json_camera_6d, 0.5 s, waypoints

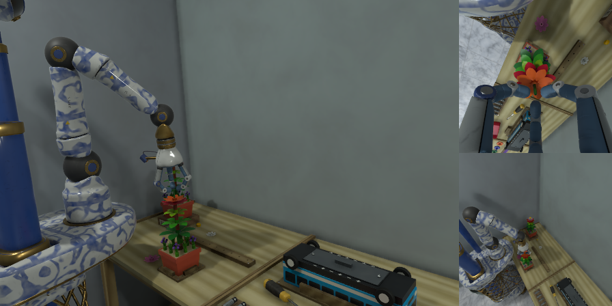R -186 125 1101, 11 96 24, 69 -25 68, 20, tips 0 -18 133, 15 9 133, -15 9 133. Base. Camera 599, -6 -98 -18
{"arm": {"position": [-0.186, 0.125, 1.101], "rotation": [-0.715, -0.095, 0.693, 0.691, -0.246, 0.679], "gripper": 0.020, "thumb": [0.000, -0.018, 0.133], "index": [0.015, 0.009, 0.133], "middle": [-0.015, 0.009, 0.133]}, "base": [0.000, 0.000, 0.000]}

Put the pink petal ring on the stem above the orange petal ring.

{"arm": {"position": [-0.187, 0.108, 1.098], "rotation": [-0.715, -0.097, 0.693, 0.692, -0.244, 0.679], "gripper": 0.020, "thumb": [0.000, -0.018, 0.133], "index": [0.015, 0.009, 0.133], "middle": [-0.015, 0.009, 0.133]}, "base": [0.000, 0.000, 0.000]}
